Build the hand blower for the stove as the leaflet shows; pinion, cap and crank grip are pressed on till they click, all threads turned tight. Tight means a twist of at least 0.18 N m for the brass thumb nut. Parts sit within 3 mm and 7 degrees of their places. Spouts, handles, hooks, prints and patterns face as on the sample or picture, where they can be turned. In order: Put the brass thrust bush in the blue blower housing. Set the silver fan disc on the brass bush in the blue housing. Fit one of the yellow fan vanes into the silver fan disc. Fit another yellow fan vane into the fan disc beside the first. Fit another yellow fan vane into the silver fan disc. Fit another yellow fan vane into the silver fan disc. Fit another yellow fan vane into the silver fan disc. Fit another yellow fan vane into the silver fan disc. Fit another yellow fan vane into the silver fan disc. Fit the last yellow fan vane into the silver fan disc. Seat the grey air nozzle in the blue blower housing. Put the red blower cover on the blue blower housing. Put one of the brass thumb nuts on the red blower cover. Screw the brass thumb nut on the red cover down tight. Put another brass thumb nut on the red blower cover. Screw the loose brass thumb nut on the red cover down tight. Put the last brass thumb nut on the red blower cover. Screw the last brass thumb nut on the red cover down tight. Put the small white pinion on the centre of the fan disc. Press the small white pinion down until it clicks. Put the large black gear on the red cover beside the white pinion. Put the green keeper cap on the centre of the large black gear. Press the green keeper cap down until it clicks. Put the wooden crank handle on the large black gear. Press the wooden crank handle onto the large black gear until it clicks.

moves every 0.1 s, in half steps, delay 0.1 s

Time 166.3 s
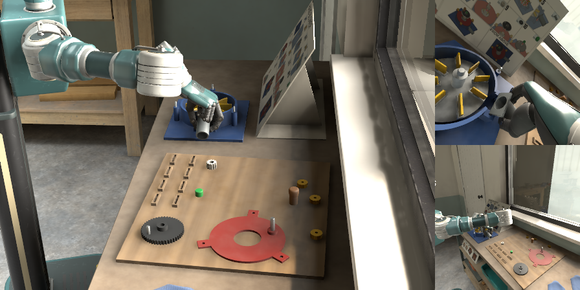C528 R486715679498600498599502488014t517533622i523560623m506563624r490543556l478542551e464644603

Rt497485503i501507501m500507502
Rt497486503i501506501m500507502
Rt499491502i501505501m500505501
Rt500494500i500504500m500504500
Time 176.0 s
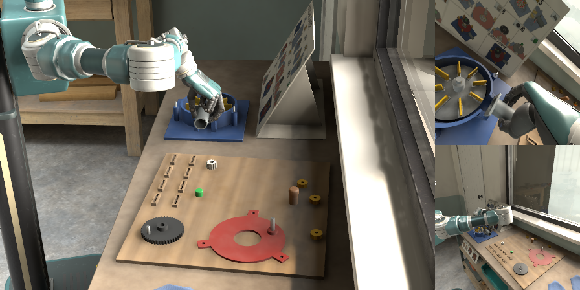C528 R486706678487599504599514490029t515523624i524567625m507567626r490543556l478542551e460638598

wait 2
R498500500500500498500
R498502500498500496500
hold
R498502502
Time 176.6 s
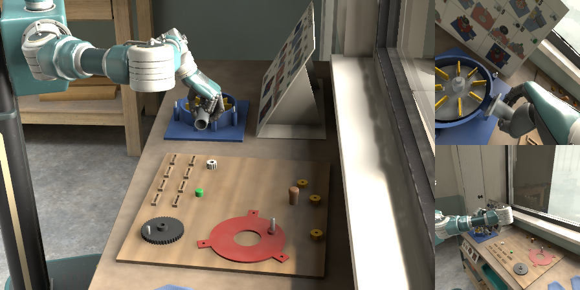C528 R486707678488599503599512490029t515523624i524567625m507567626r490543556l478542551e460638598

hold
hold
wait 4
R498500502500502502500
hold
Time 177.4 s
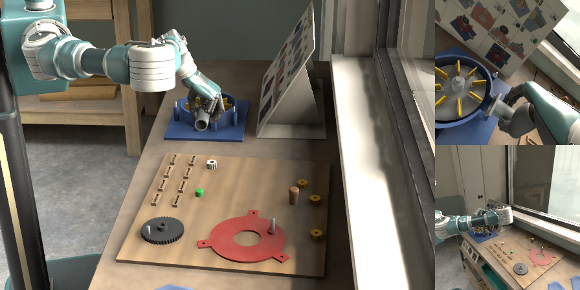C528 R486707678488599503599512490029t515523624i524567625m507567626r490543556l478542551e460638598

R498502502
R498504502
R498504502
R498504502
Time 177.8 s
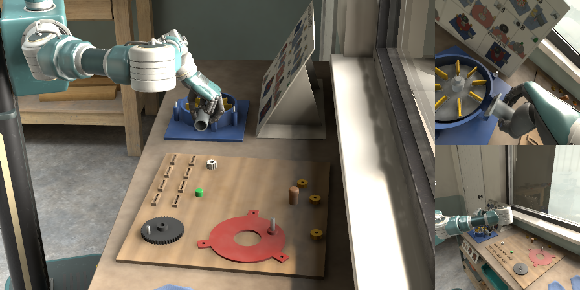C528 R486708678487599503599513489029t515523624i524567625m507567626r490543556l478542551e460638599

hold
R498500502
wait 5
R498502502
R498506502500500502500
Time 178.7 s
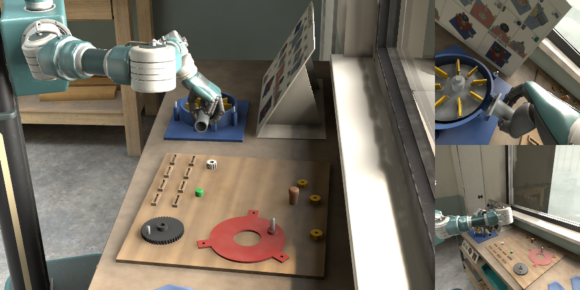C528 R486708678487599503599513489029t515523624i524567625m507567626r490543556l478542551e461638599

R498512502
R498516502500502502500
R498520502
R498522502
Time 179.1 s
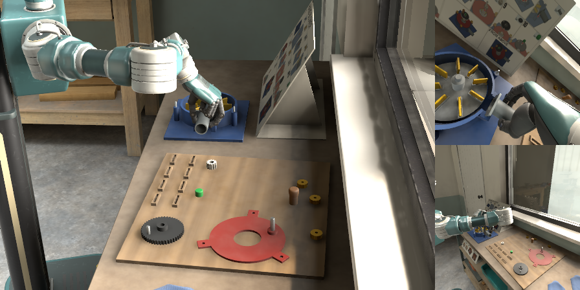C528 R486711678486599503598514489029t515523624i524567625m507567626r490543556l478542551e461640599

R498522502
R498520502
R498514502
R498508502
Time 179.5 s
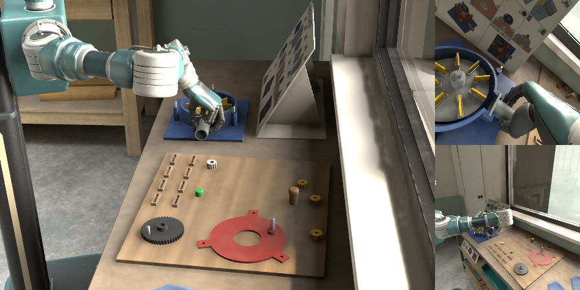C528 R486715678486599503598514488029t515523624i524567625m507567626r490543556l478542551e462642600

hold
hold
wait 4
Rt501509498i499496499m500496499
R498500500t499500500i500499500m500499500
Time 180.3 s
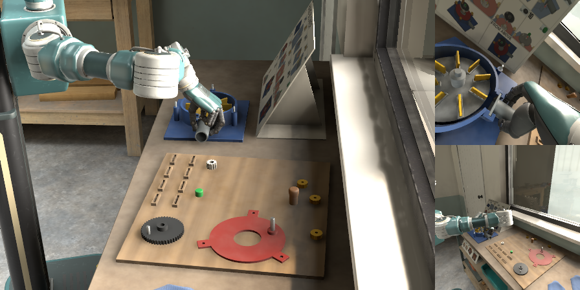C528 R486716678486599503598514488029t515523624i524567625m507567626r490543556l478542551e462643600

Rt500499500i500501500m500501500
R498500502t500499500i500502500m500502500
R498500502t500499500i500503500m500503500
Rt500498500i500503500m500503500
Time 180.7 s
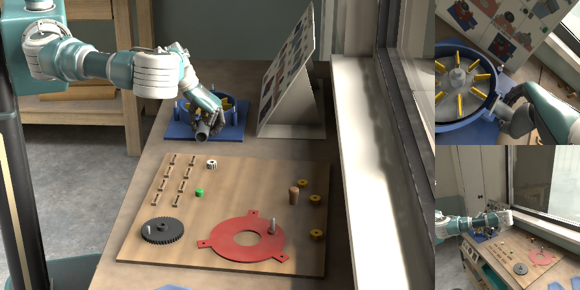C528 R486717678486599503598514488033t514520624i524569626m507569626r490543556l478542551e462643600

Rt500493500i500508500m500509500r500498504l500499503
Rt501495500m500508499
Rt501498500r500498507l501498506
Rr500500504
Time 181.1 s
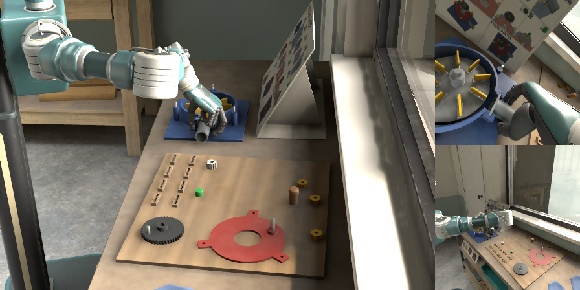C528 R486717678486599503598514488046t515515624i524576626m507577626r490541559l478541554e462643600

Rr500500504l500500503
Rl500500502
Rr500500502l500500502
Rm499499500
Rr500499501
Rr500499501
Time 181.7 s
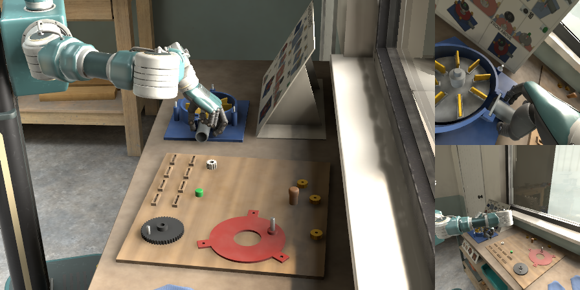C528 R486717678486599503598514488046t515516624i524577626m506578625r490541565l478539559e462643600

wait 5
R498490502
R498480502e496484498
R498466502
R498456502
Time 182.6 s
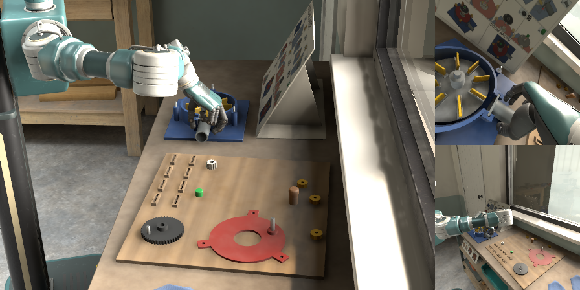C528 R486714678486599503598514488046t515516624i524577626m506577625r490540566l478539559e462642600

R498458502
R498468502
R498482502
hold
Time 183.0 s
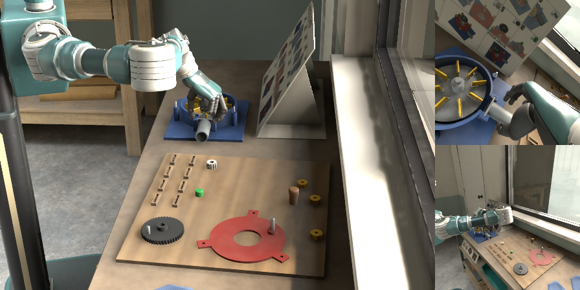C528 R486707678486599503598514488046t515516624i524577626m506577625r490540566l478539559e460638599

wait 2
Rt500499500i500502500
Rt500494501i498509501m500491497
Rt500484501i495519501m499475480
Rt500476499i494524498m500468460
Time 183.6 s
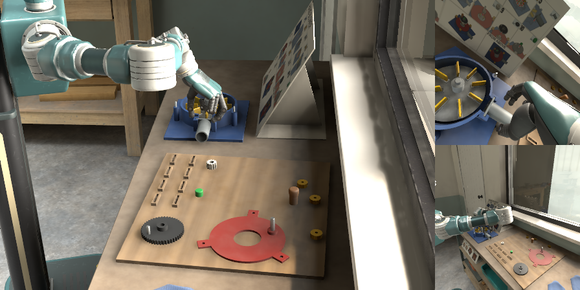C528 R486706678486599503598514488050t515512625i523583626m506571623r490540566l478539559e460638599

Rt500479498i493518497m500480461
Rm501492474
Ri498503499m501499488
Rm501499494
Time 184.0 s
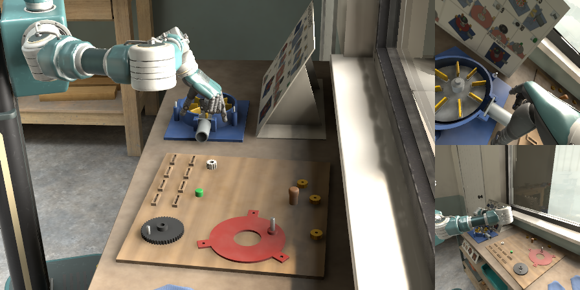C528 R486706678486599503598514488071t515489623i515605624m506544579r490540566l478539559e460638599

Rt500499500m500500496
R498496498t500509501i500495501m500500498
R500494494t500515501i500489501
R503490482500498500500i500489501
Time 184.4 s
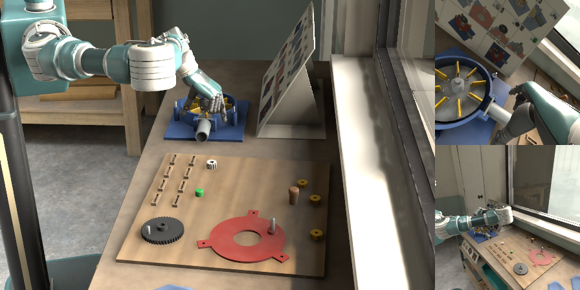C528 R486706678486599503598514488066t515492624i515602625m506544574r490540566l478539559e460638599

R508486466500496502500i500488495
R516484445500494502500i500487487
R523486425498492502500t500500497i501487483e439506432
R528488410498490502500t500505493i501489488e427508429
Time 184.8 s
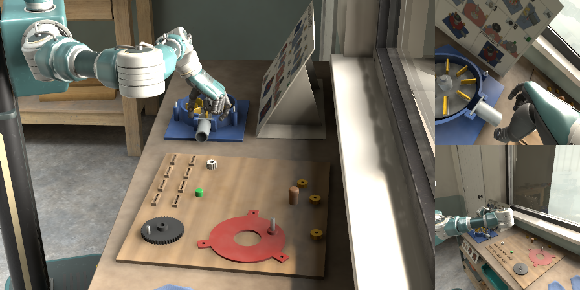C528 R489704670485599503598515491045t515504624i515583616m506544574r490540566l478539559e455638592

R531488402498490502500t501511486i501490495e421514430
R533490398500490502500t501511484i501490499e418520436
R533490396500488502500t501510489i501495500
R533492396498488502500t500509495i500496500
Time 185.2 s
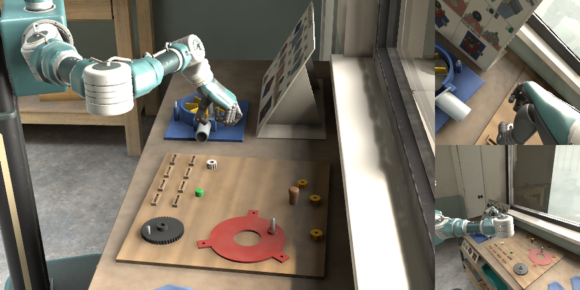C528 R495702649483599501598517498026t516516609i517570608m506544574r490540566l478539559e439640578

R533494398498488502500t501509498
R531496398498490502500t500505498i501491497m500500499r500500499l501500499
R531498396498490502500t500497500i500499500m499500500r500500501l501500500
R531502396498488502500t500501500i500502500m500500501
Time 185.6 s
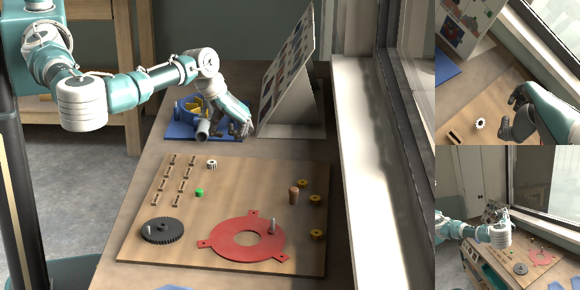C528 R502701627481598499598519506014t517525606i518564607m506544574r490540565l479539559e427645571

R533506396498488502500m500500501r500500501
R533508398498490502500
R533510398498490502500
R531512398500488502500t500501500
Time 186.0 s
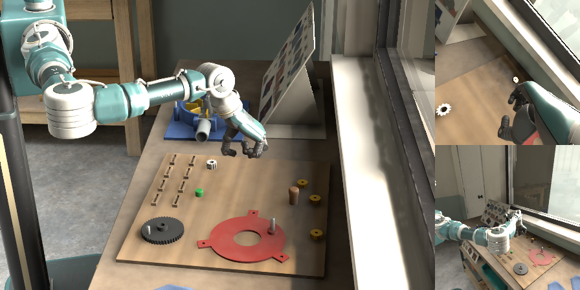C528 R509702605479598496597522513015t517526606i517568607m506544575r490540566l479539559e421647569

R531514398500488502500
R533516398498490502500
R533516400498490502500
R531516402498490502500
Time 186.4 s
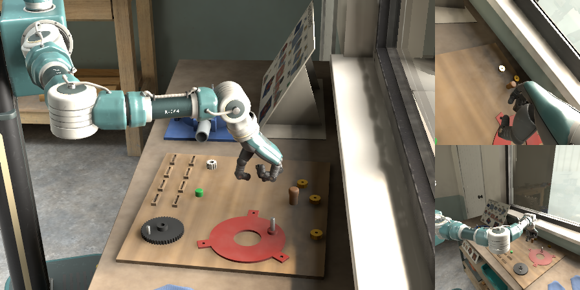C528 R516706584477597495595524521015t517526606i517568607m506544575r490540566l479539559e422647569

R529518406498490500500e545490521
R524518417498490500500e545486523
R520516435498492500500e547492523
R513514457e537506519
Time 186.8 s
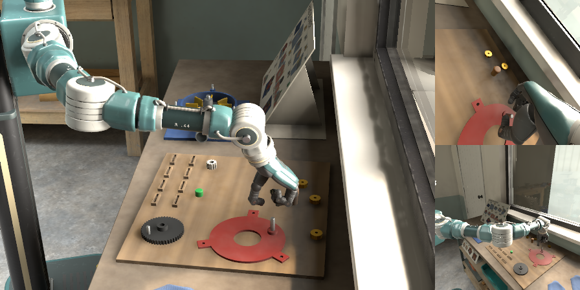C528 R522710565476597493593525527014t517526606i517568607m506544575r490540566l479539559e430646572

R506512478
R499508492500498500500
hold
R498500502
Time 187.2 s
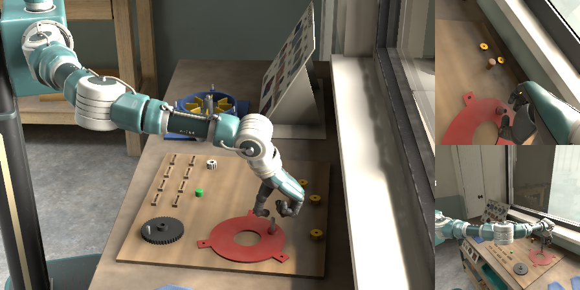C528 R523712560476597492592526529014t517526606i517568607m506544575r490540566l479539559e435646575

hold
hold
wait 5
R494496504
hold
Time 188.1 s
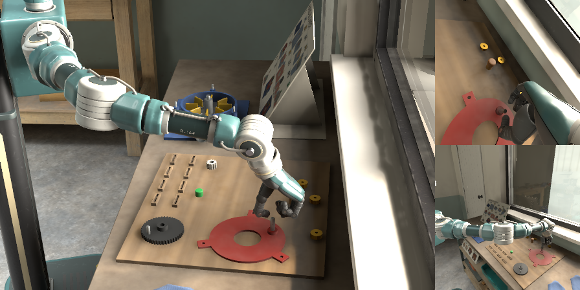C528 R523712560476597492592526529014t517526606i517568607m506544575r490540566l479539559e435647575

hold
hold
R498504502498500500500
R498512502498502502500
R496524502
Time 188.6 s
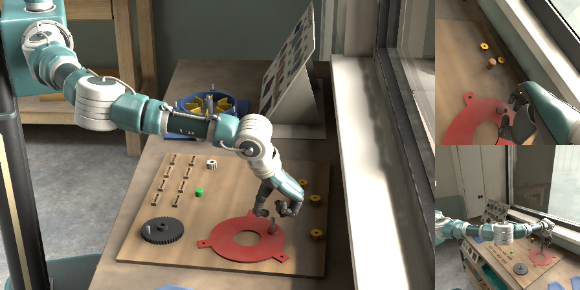C528 R523713561476597492592526529014t517526606i517568607m506544575r490540566l479539559e435647575

R496532502498500502500
R496534502
R496530504
R498518504
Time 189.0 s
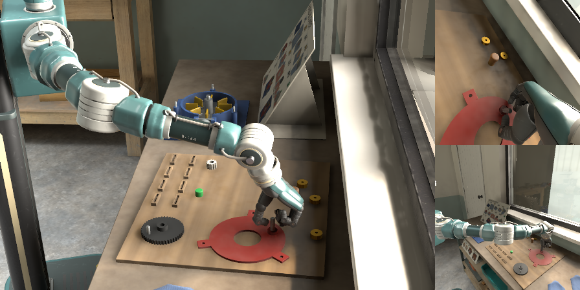C528 R523719560474596491592527528014t517526606i517568607m506544575r490540566l479539559e436648576

R498510504
hold
Ri499501501
Ri499501502
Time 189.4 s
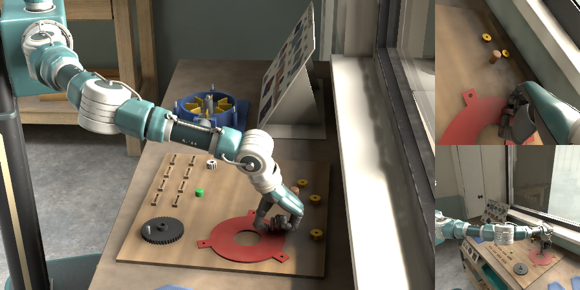C528 R523721561475596491592527528014t517526606i517566606m506544575r490540566l479539559e437649576

Rt501505500i500497502
hold
Ri500496501
Rt500498500i501496501
Ri501495500
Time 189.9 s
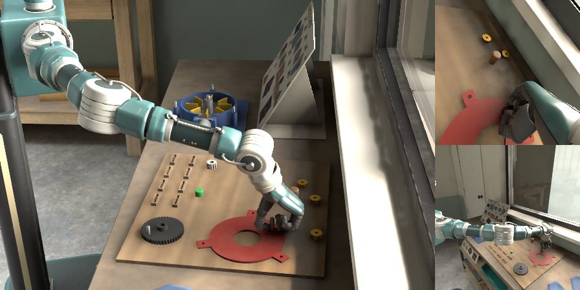C528 R523721561475596491592527528010t518529607i518563607m506543574r490540566l479539559e437649576

Ri501495500
Ri500495500
Ri500496501
Rt500503499i499500500
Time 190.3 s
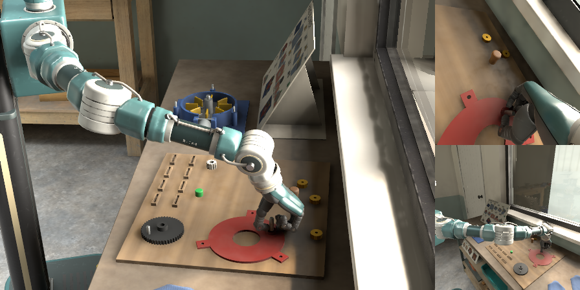C528 R523722561475596491592527528009t517527607i519557607m506543574r490540566l479539559e437649576

Rt500507497i500498498m500500497r500500498l500500499
Rt501510496i501495496r500500497l500500497
Ri502492496m500500497r500500497
Rm500500497r500500497l501500497
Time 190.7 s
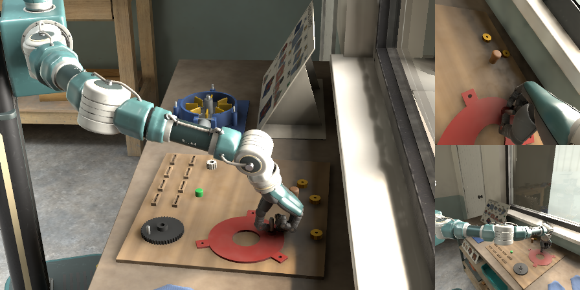C528 R523721561475596491592527528006t518530607i518559607m506544572r490540564l479539557e437649576

Rm500500497r500500497
Rm500500497r500500497l500501498
Rm500500497r500500497l500500498
hold
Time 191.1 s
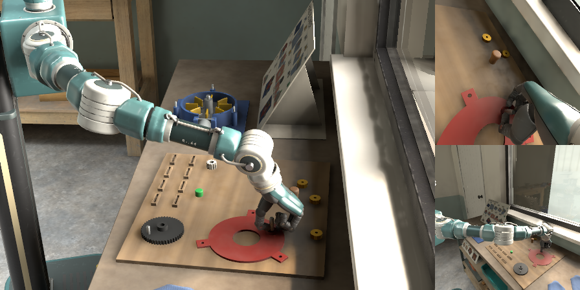C528 R523721561475596491592527528006t519531607i519559607m506544568r490540561l479540554e437649576

Rt499506496m500500497r500501497l500501498
hold
Rm500500497l500501498
Rm500501498r499501499
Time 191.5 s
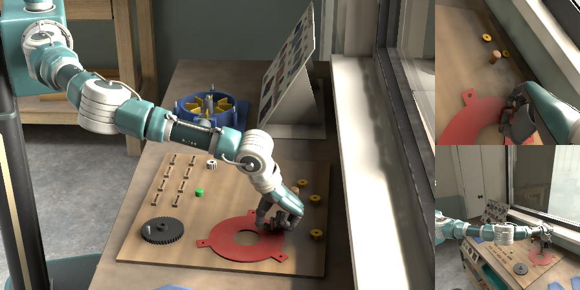C528 R523721561475596491592527528006t518531607i519559607m506544565r491541558l479541552e437649576

hold
hold
R494498502m500501499r500501499l500501499
R494494502
R496488502
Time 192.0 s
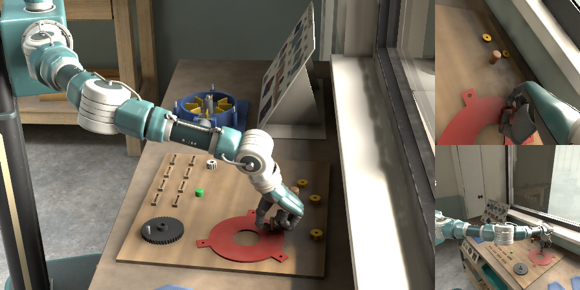C528 R523721561475596491592527528006t518531607i519560608m506545563r490542556l478542551e436649576

R496480506
R495474516
R494470526
R493468538
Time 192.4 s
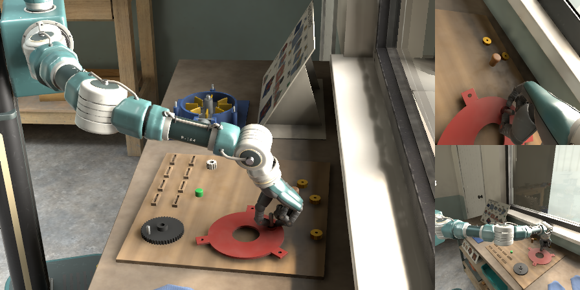C528 R523718562475596491592527528007t518531607i519560608m506545562r490542556l478542550e435648575

R493468550
R490472561
R487476571
R486480581500498502500e492492497
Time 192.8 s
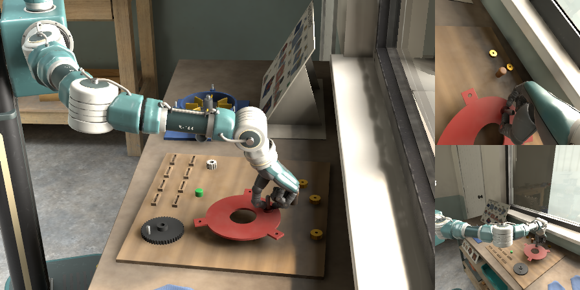C528 R521713572475596491592527528007t518531607i519560608m506545562r490542556l478542550e431647573

R486482589e496490500
R486484593e498492500
R483484595e502494502
R483484595500498502500e508492505
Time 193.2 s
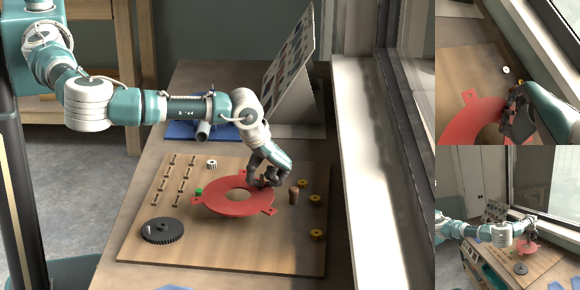C528 R519710590475596490592527529007t518531607i519560608m506545562r490542556l478542550e429645572

R485484595e512492507
R486484593e517494509
R486484593e519488511
R486484593500498500500
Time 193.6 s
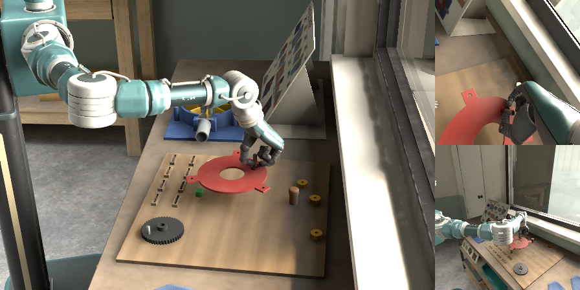C528 R517707609475596490592527530007t518531607i519560608m506545562r490542556l478542550e431644573

R486484593
R485484595502498502500
R485486595
R485486595500498502500
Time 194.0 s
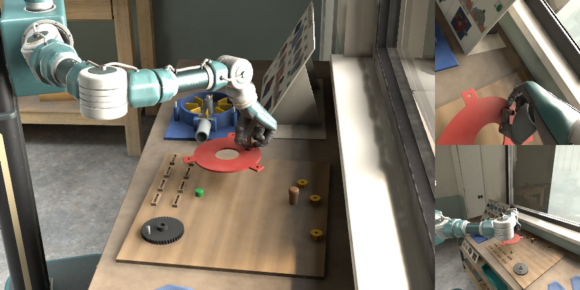C528 R514705628475596490591527531007t518531607i519560608m506545562r490542556l478542550e437642576

R486486593e540480531
R486484593e542478535
R486484593500498500500e542480537
R486486593e543482541
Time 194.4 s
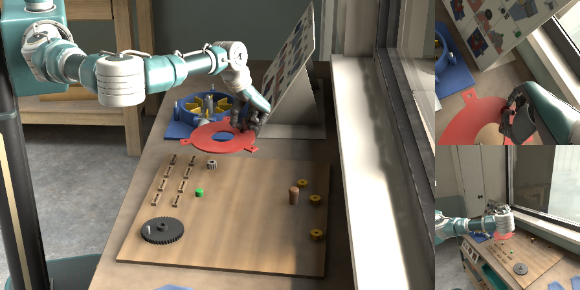C528 R512702647475596490591527531007t518531607i519560608m506545562r490542556l478542550e445638583

R486486593e545484545
R485486595e545482549
R483486595500498502500e544484553
R484488593e544482559
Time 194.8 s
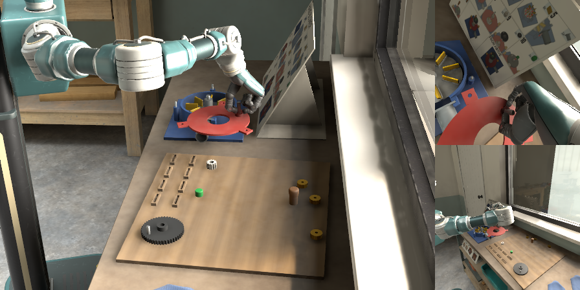C528 R510700666476596490591527532007t518531607i519560608m506545562r490542556l478542550e454634592

R486488593e542484561
R486488593500498500500e540484565
R486490593e538488567
R486494593e535490571
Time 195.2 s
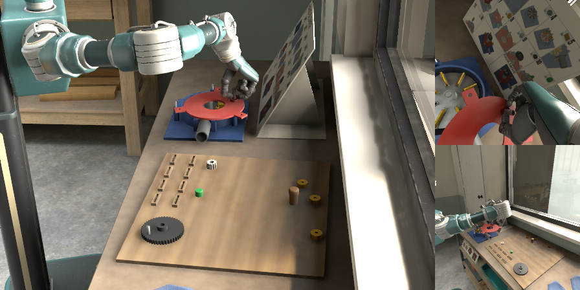C528 R507698685476596489590527534007t518531607i519560608m506545562r490542556l478542550e463631605

R486498591e533492574
R486502585
R487506575500498500500
R488510563
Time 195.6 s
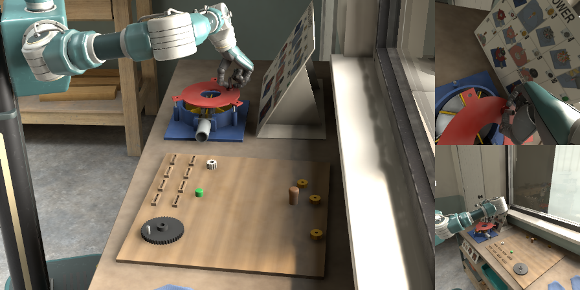C528 R505698703476596489590527534007t518531607i519560608m506545562r490542556l478542550e470629620

R490510551
R493510538
R494510528
R495508516
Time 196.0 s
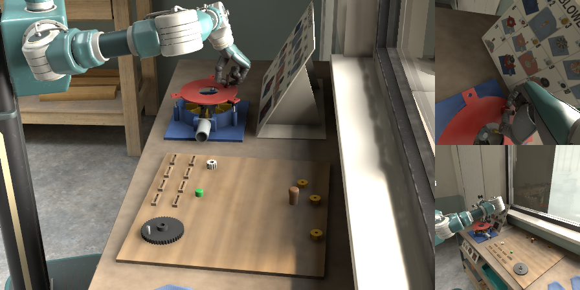C528 R504701713476596489590527535007t518531607i519560608m506545562r490542556l478542550e473630630

R497506508
R498502502
hold
hold
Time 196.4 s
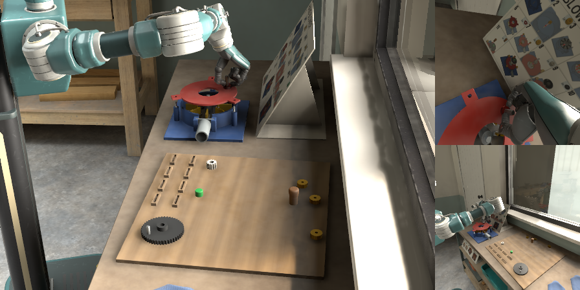C528 R503702714476596489590526535007t518531607i519560608m506545562r490542556l478542550e474631631

hold
hold
hold
R500498500
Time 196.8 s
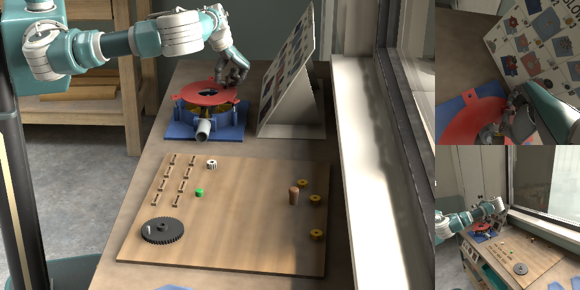C528 R503702714476596489590526535007t518531607i519560608m506545562r490542556l478542550e474631631

hold
hold
hold
hold
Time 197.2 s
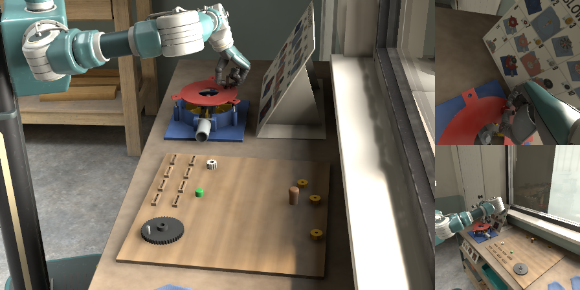C528 R503702714476596489590526535007t518531607i519560608m506545562r490542556l478542550e474631631

R498498502
hold
hold
R496502502496500502500
R496506504494500502500t500505496i501490494r500501500
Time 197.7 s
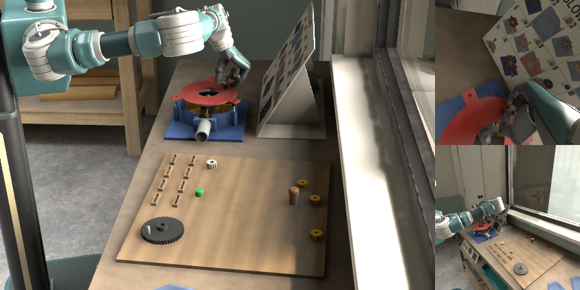C528 R504702714476596489590526535007t518531607i519560608m506545562r490542556l478542550e474631631

R496508504492500501500
R498508504492500501500e503496518
hold
hold
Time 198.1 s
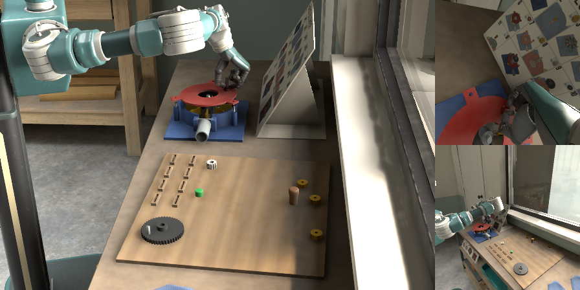C528 R503704714475596484590529533007t519531607i519560608m506545562r490543556l478542550e474631634

hold
hold
hold
hold
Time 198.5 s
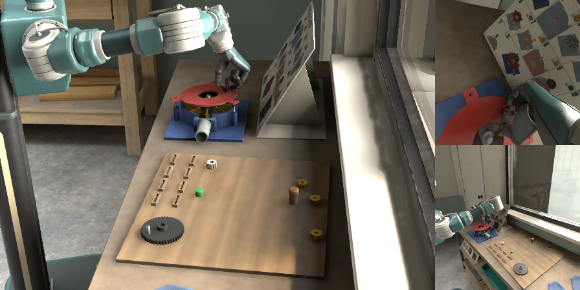C528 R503705714475596484590529533007t519531607i519560608m506545562r490543556l478542550e474631635

R496498502500498502500
R498498502500496504500
R498498500500496504500
R498498500500496504500
